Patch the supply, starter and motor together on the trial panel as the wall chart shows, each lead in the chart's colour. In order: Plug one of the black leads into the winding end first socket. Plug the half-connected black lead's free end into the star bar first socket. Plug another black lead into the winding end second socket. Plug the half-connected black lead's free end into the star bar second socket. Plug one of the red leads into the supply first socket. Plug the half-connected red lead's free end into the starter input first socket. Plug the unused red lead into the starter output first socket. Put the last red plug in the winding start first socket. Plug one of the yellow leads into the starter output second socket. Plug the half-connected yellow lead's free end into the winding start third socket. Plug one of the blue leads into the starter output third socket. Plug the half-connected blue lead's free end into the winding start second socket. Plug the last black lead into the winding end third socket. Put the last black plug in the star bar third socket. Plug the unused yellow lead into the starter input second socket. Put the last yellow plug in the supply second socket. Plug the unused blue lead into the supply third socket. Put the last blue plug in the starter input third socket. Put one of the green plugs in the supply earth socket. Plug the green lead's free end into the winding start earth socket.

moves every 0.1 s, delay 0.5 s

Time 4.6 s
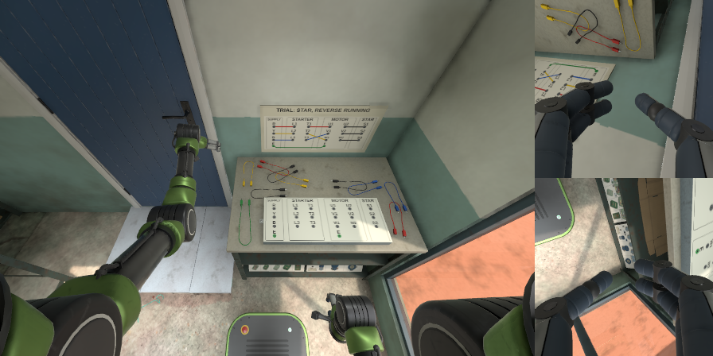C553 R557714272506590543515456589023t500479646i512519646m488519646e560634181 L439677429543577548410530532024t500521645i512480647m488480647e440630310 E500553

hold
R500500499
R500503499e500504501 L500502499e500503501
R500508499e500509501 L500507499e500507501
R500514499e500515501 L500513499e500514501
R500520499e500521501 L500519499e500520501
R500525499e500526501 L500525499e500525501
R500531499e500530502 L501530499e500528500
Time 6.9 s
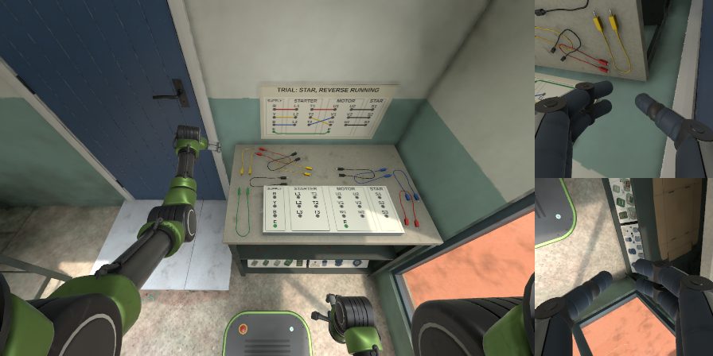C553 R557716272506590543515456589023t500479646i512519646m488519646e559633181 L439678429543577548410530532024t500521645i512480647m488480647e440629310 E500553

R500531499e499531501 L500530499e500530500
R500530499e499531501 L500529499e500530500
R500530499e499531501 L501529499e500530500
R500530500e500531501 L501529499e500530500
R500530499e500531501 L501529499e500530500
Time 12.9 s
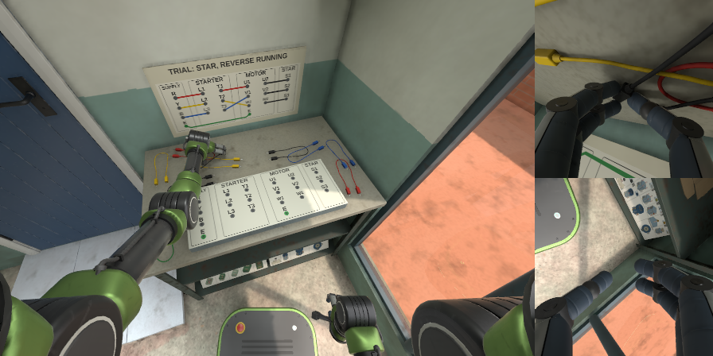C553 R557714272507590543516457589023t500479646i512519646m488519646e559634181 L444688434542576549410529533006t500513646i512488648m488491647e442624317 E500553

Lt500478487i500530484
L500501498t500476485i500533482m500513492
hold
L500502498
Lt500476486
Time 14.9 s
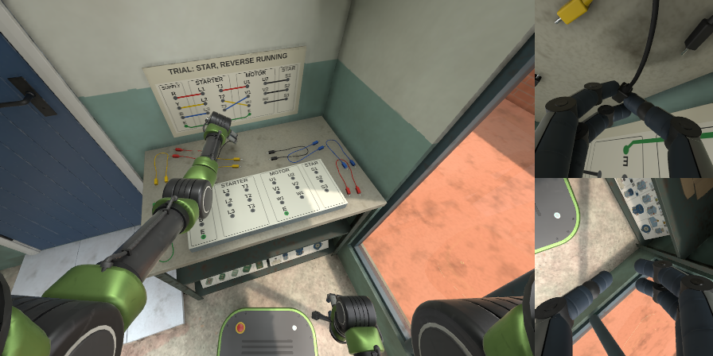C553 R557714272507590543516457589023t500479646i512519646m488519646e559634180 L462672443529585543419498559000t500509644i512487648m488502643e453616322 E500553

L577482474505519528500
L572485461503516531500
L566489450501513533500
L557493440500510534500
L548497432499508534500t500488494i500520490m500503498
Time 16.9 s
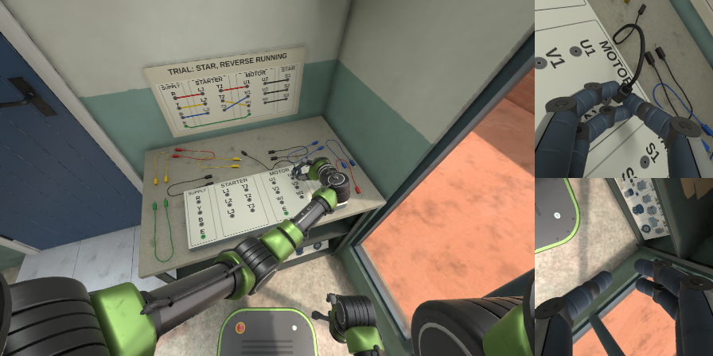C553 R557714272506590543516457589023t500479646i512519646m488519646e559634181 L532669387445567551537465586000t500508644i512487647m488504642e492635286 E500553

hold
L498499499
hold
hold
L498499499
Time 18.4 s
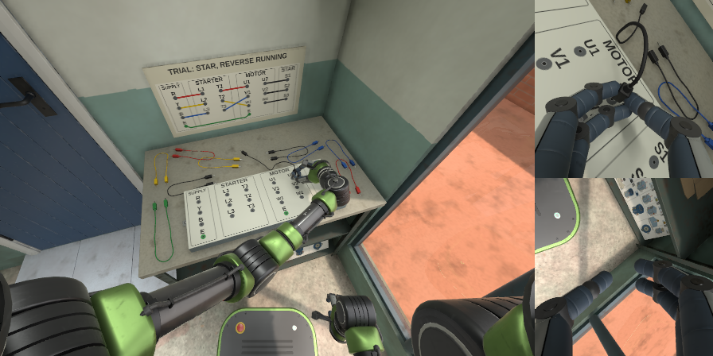C553 R557714272506590543516457589023t500479646i512519646m488519646e559634181 L532670387445566551539466586000t500509645i512488647m488503643e492635285 E500553

L499507500
L498508500
L497510500t500486494i500522489m500503498
L496512500t500482491i500524487m500506496
L496512501t500479489i500526486m500508495
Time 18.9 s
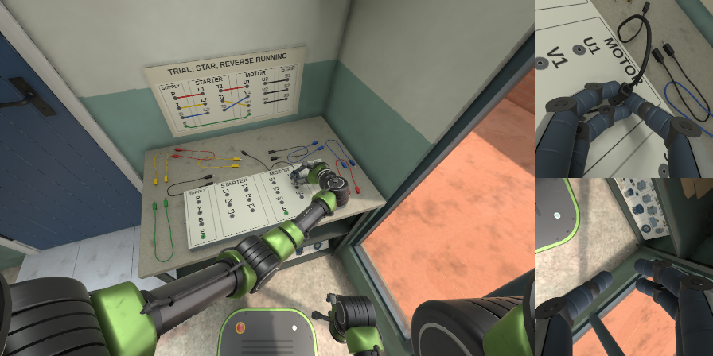C553 R557714272506590543516457589023t500479646i512519646m488519646e559634181 L531674388442565549540470587000t500509645i512488647m488503643e493633287 E500553

L496512501t500477487i500529484m500509494
L496513501t500474485i500531483m500511493
L496514500t500473484i500532481m500512492
L496513501t500474485m500511493
hold
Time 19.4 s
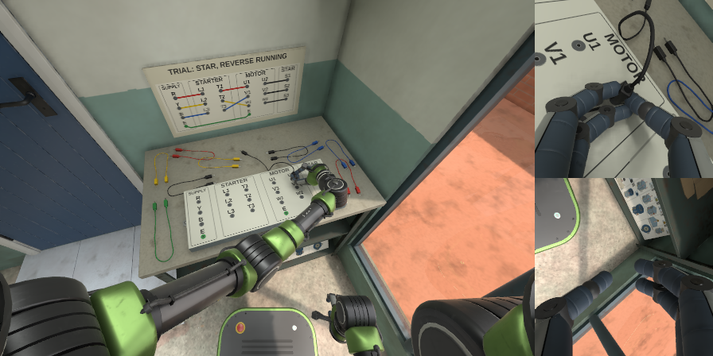C553 R557714272506590543516457589023t500479646i512519646m488519646e559634181 L531676388442565549540470587000t500509645i512489647m488503642e494633288 E500553

Lt500471481i500529485
hold
hold
L497506499t500485493i500516494m500505497
L498503497t500501500i500501500m500501500
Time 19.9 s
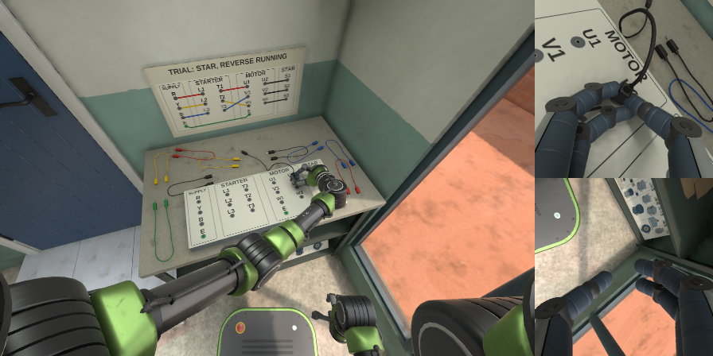C552 R557714273506590543516456589023t500479646i512519646m488519646e559634182 L531678389442564549540470587000t500508644i512488646m488505641e494632289 E500553

L499502497t500502500i500499500m500498500
Lt500503500i500498500m500497500
Lt500503500i500497500m500496500
Lt500507501i500493500m500485503
L499497499t500507501i500493499m500482504
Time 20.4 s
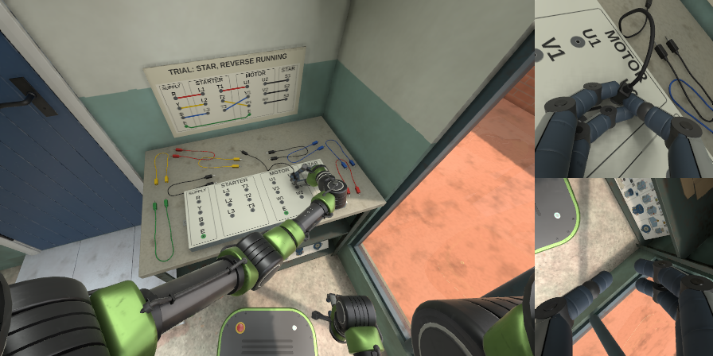C552 R557714273506590543516456589023t500479646i512519646m488519646e559634182 L531678389441564549540470587000t500508643i512487647m488505641e494632289 E500553

L499495499t500506501i500497499m500481505
L500494499m500481506
L500492498i500501500m500481505
L503488495t500501501m500483505
L505484492500499499500m500486503
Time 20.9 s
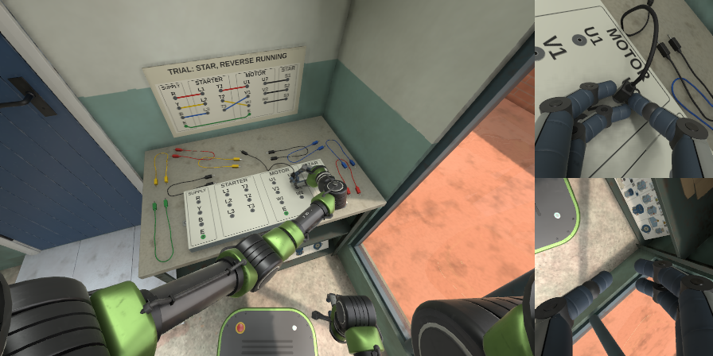C553 R557714272506590543516457589023t500479646i512519646m488519646e559634181 L531678388442565549540471587007t500515644i512482647m488499641e494633287 E500553

L506482492498496494500m500491502
L504481492496492489500m500503499
L502480492493487481500m500508499
L500479491490483475500m500509499
L498478490487479469500m500506499
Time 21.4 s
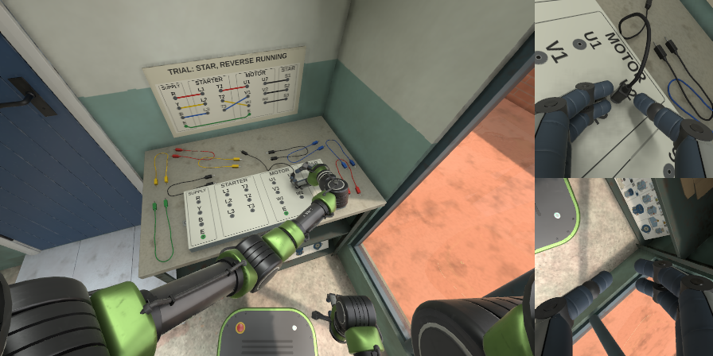C553 R557714272506590543516457589023t500479646i512519646m488519646e559634181 L532676387442565549540471587024t500519645i512481646m488476647e494633287 E500553

L495478490484476465500
L489478493481475463500
L483478495479474462500
L475478499478474462500
L467479502477474463500
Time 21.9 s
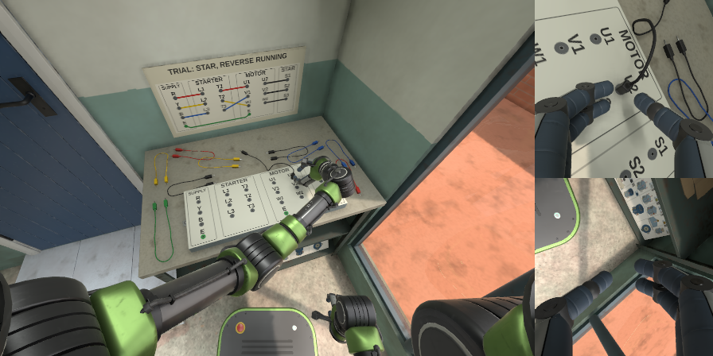C553 R557714272506590543516457589023t500479646i512519646m488519646e559634181 L533668383453582533518472594022t500520646i512481646m488480647e494632289 E500553

L458479504477474463500
L450479504477474463500
L443480501477474463500
L438483495477473464500
L437488485477472464500
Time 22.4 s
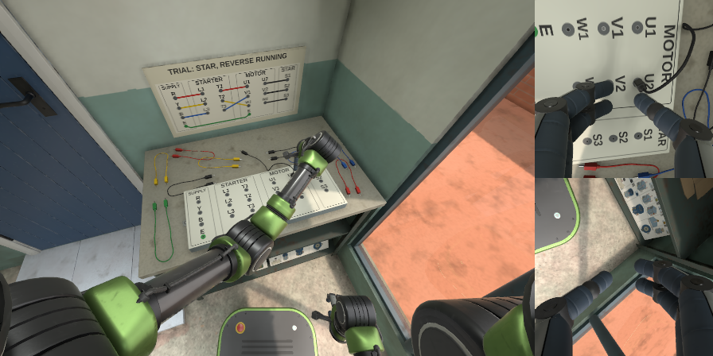C553 R557714272506590543516457589023t500479646i512519646m488519646e559634181 L529662381489599503480495598022t500520646i512481646m488481647e489630296 E500553

L438495472477472465500
L447506454476471467500
L457516437476470470500
L472525422476471474500
L485531413477472479500
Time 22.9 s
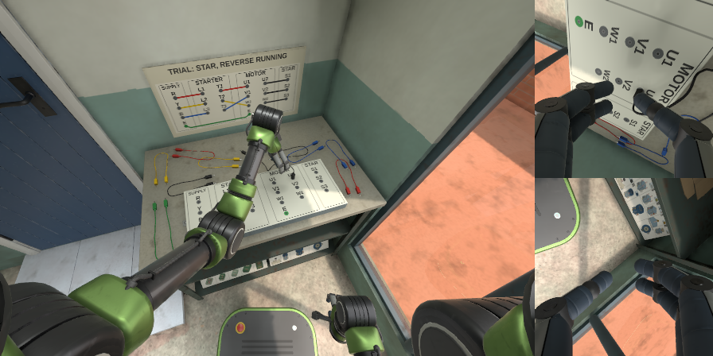C553 R557714272506590543516457589023t500479646i512519646m488519646e559634180 L511655381540589479456539581022t500520646i512481646m488481647e471632304 E500553

L496534408478473484500
L502536406479474489500
L503536405479473493500
L501534405479472496500
L497533405479470500500
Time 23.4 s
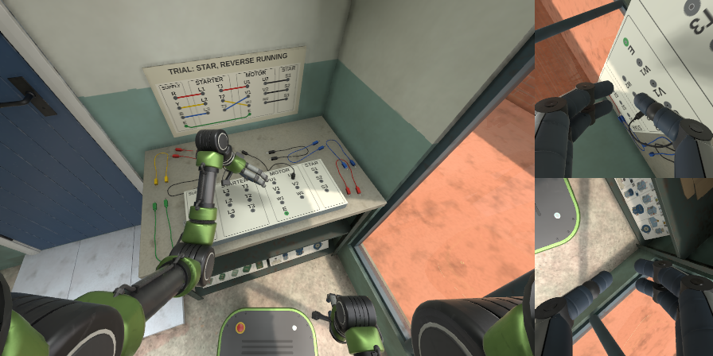C553 R557714272506590543516457589023t500479646i512519646m488519646e559634180 L495659358582555482456580541022t500520646i512481646m488481647e450650282 E500553

L491533406479467503500
L481533411479464507500
L472534417479461511500
L461536428480459515500
L454539440481458518500
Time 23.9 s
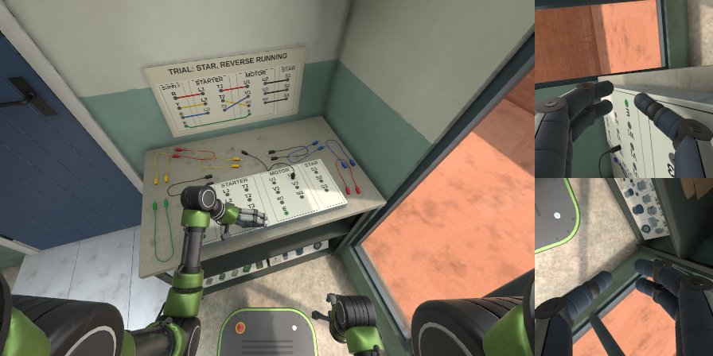C553 R557714272506590543516457589023t500479646i512519646m488519646e559634181 L495671327590543500457590505022t500520646i512481646m488481647e447658249 E500553

L446542453482458521500
L442545464483459523500
L439548473483459524500
L439548480484458524500
L442545483485457522500
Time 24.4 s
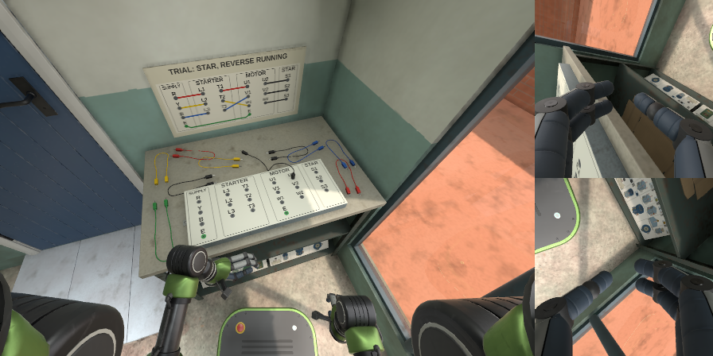C553 R557714273506590543516456589023t500479646i512519646m488519646e559634181 L486685296577557529456580459022t500520646i512481646m488481647e442650206 E500553

L447539483487456519500
L456529478490458514500
L466520474494461509500
L476513474497468505500
L484508477499475503500
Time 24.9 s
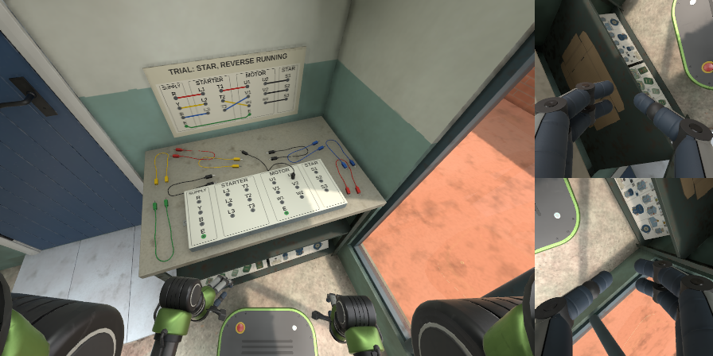C553 R557714273507590543516456589023t500479646i512519646m488519646e559634181 L463703284535582545470555422022t500520646i512481646m488481647e441639188 E500553

L491504485500484501500
hold
L498501497
hold
hold
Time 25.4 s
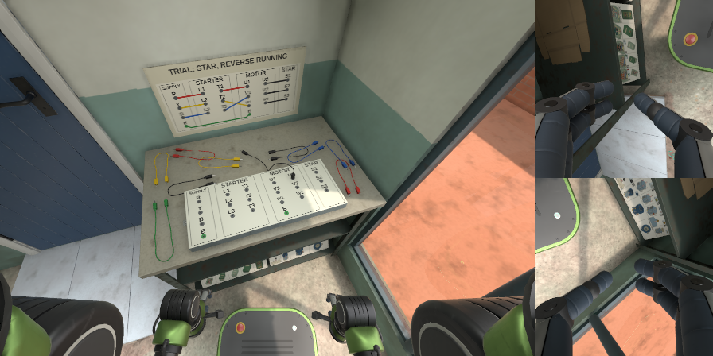C553 R557714273507590543516456589023t500479646i512519646m488519646e559634181 L448713275498590544507544410022t500520646i512481646m488481647e443636183 E500553

hold
hold
hold
R500500501 L501500501
R500500502 L501501502
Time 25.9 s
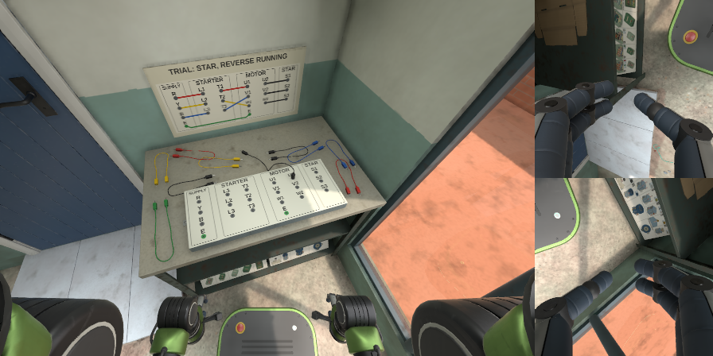C553 R557714273507590543516456589023t500479646i512519646m488519646e559634181 L446714272493590543516544412022t500520646i512481646m488481647e445633180 E500553

hold
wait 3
B501499504
B505496517
B511491536
B517487552
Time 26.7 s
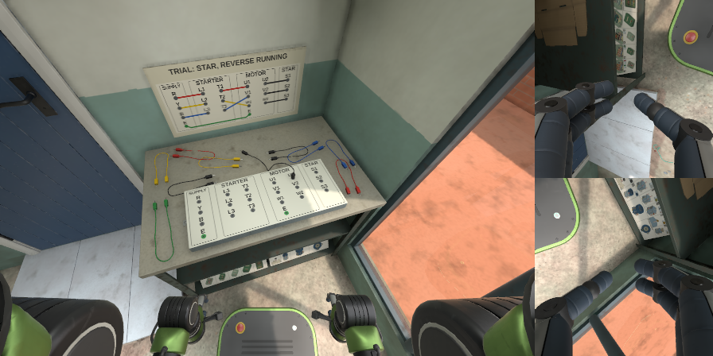C553 R557714273507590543516457589023t500479646i512519646m488519646e559634182 L446714272493590543516544412022t500520646i512481646m488481647e445634181 E500553

B521484563
B522483567
B521484564
B518487554
B513491540
B506495521
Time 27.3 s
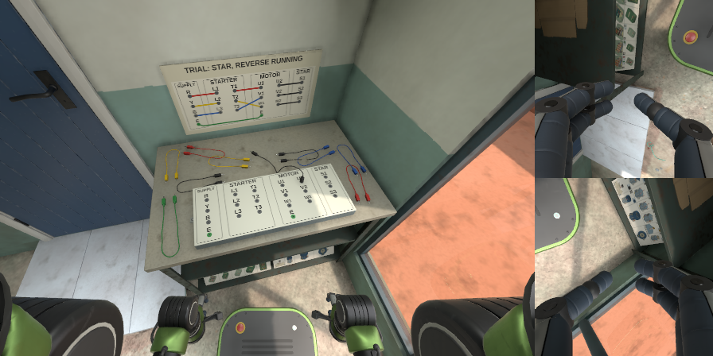C552 R557714274507590543516456589023t500479646i512519646m488519646e560634183 L446714273494590543516544412022t500520646i512481646m488481647e446634182 E500553

hold
hold
hold
hold
hold
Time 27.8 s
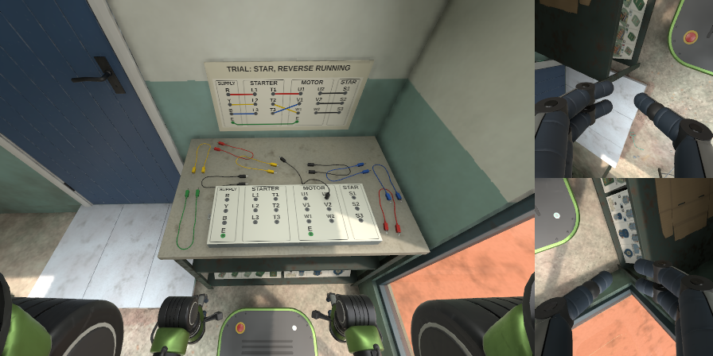C553 R557714273506590543516457589023t500479646i512519646m488519646e558634181 L446714272493590543516544411022t500520646i512481646m488481647e444634180 E500553

R500498513500500499500
R497494524
R489484534503500502500
R479473537506499507500
R470458537511498512500
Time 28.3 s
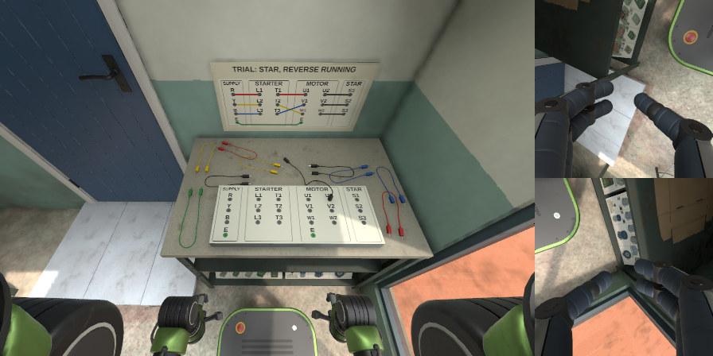C552 R557714273507590543516456589023t500479646i512519646m488519646e559634182 L446714272493590543516544412022t500520646i512481646m488481647e445634181 E500553

R464446537514496516500
R462439539516495518500
R462438543517493517500
R463442550517490515500
R465447557517488513500
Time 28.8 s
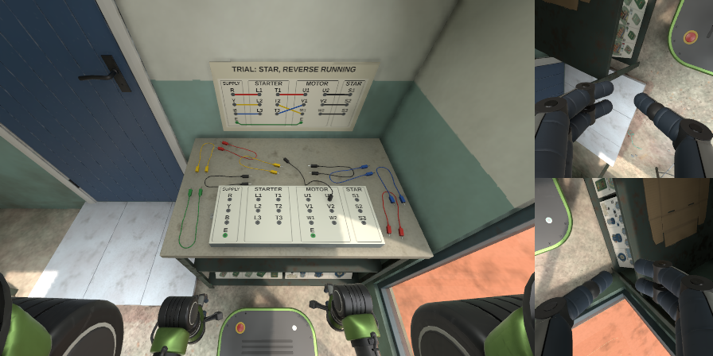C553 R554710281505589545516455588023t500479646i512519646m488519646e562639187 L446714272493590543516544412022t500520646i512481646m488481647e445634181 E500553

R468453565516487511500
R472459571515486509500
R477465576514486506500
R481470579514486504500
R487474582513487502500
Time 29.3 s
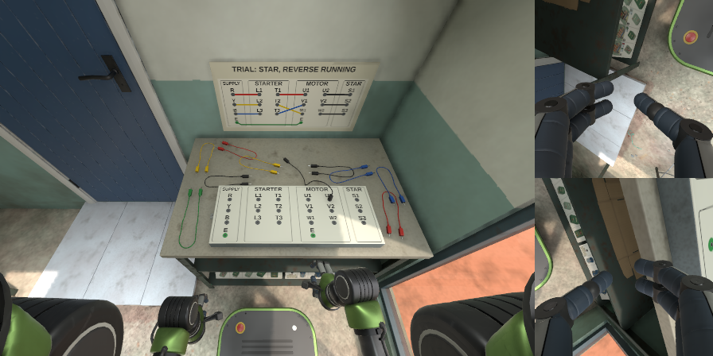C552 R540689297484578561521442579023t500479646i512519646m488519646e564642192 L446714272493590543516544412022t500520646i512481646m488481647e445634181 E500553

R492477584511487500500
R498479585510488499500
R503480586509489497500
R508480586508489496500
R512481585508490495500
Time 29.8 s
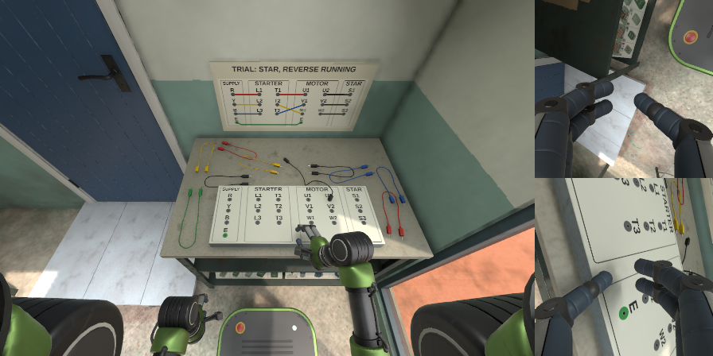C553 R529673324464562570515430569023t500479646i512519646m488519646e560654216 L446714272493590543516544412022t500520646i512481646m488481647e445634180 E500553

R517481584507490494500
R521482583507490492500
R526484583506488490500
R529489582506487487500
R527498578506482481500
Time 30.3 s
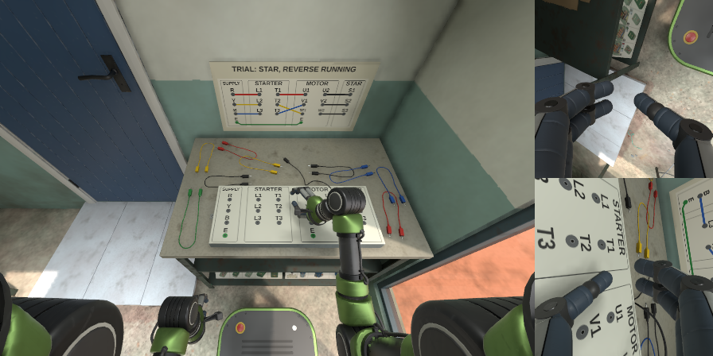C553 R527665356453553571503421561023t500479646i512519646m488519646e557658249 L446714272493590543516544412022t500520646i512481646m488481647e445634180 E500553

R522509572507478475500
R508520555509474469500
R493529538511471465500
R479533520513469464500
R471533510515469463500
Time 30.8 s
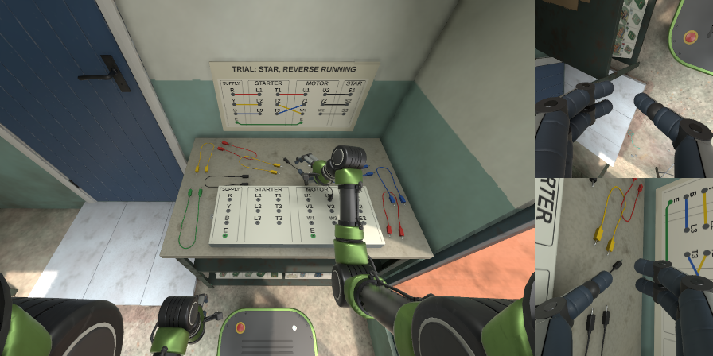C553 R535659388448552568486416553023t500479646i512519646m488519646e558651281 L446714272493590543516544411022t500520646i512481646m488481647e445634180 E500553

R470529506517468464500
R474525506518469465500
R482519508517471469500
R489515510516474473500
R496511509513479478500
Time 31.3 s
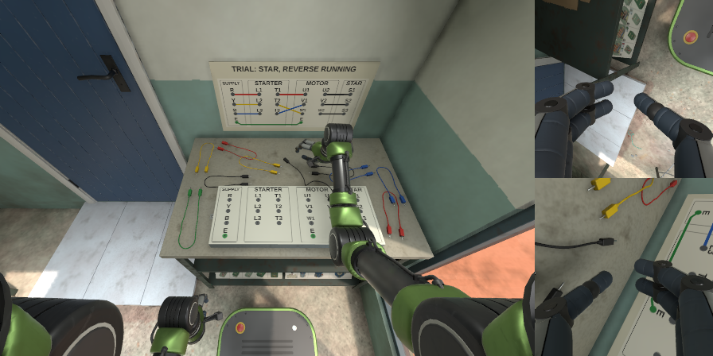C553 R538666409448564557441425531023t500479646i512520646m488519646e556640299 L446714271493590543516544411022t500520646i512481646m488481647e445633180 E500553

R500508507511484483500
R501505504
R501503502504495494500
hold
hold
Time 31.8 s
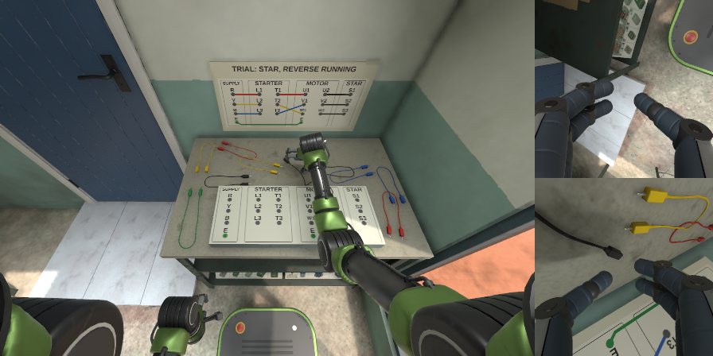C553 R529676413456573553411456487023t500479646i512520646m488519646e550642297 L446714272493590543516544411022t500520646i512481646m488481647e445634180 E500553

R500499499
hold
hold
hold
R500499498
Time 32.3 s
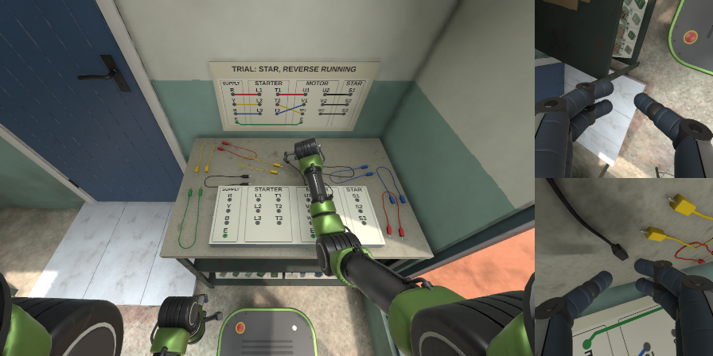C553 R529678415460575553409472470023t500479646i512520646m488519646e549643295 L446714272493590543516544411022t500520646i512481646m488481647e445634180 E500553

R500498498
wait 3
R498505503500500501500
R497511507500500502500
R495516511500500503500
R495518513
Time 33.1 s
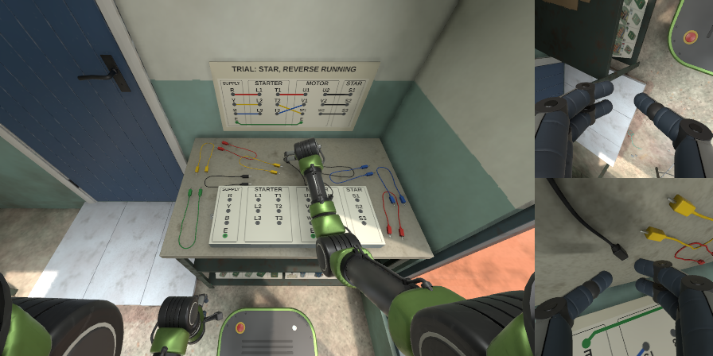C553 R529678415460574554409473470023t500479646i512520646m488519646e549643295 L446714272493590543516544411022t500520646i512481646m488481647e445634180 E500553

R494519511500500502500
R494519509
R495517506
R497514504
hold
R499504500
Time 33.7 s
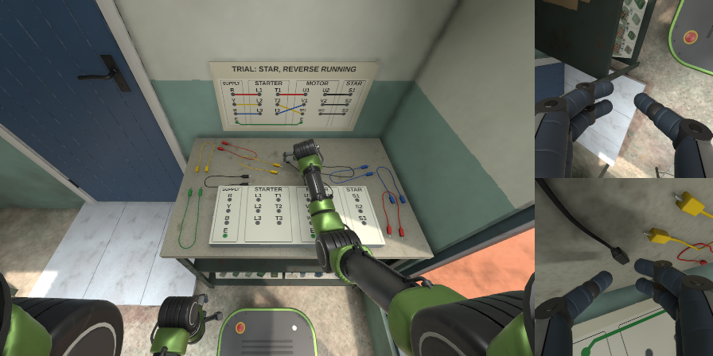C553 R528682418459574553409471470023t500479646i512520646m488519646e548641297 L446714272493590543516544411022t500520646i512481646m488481647e445634180 E500553

hold
Rt500503500i500496500m500496500
Rt500504500
R499504499i500496500m500496500
R500503499t500503501i500496500m500496500
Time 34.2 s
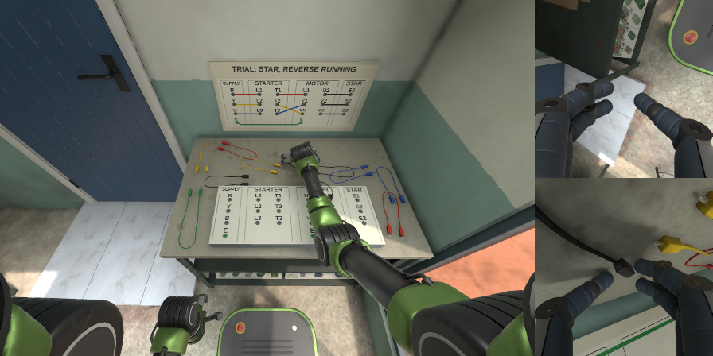C553 R526688421458573554409470470022t500480645i512520646m488519646e548639300 L446714272493590543516544411022t500520646i512481646m488481647e445634180 E500553

Rt500503501i500496500m500496500
Rt500503501i500496500m500496500
Rt500504500i500495500m500496500
Rt500499500i500501500m500496500
Ri500501500m500495500
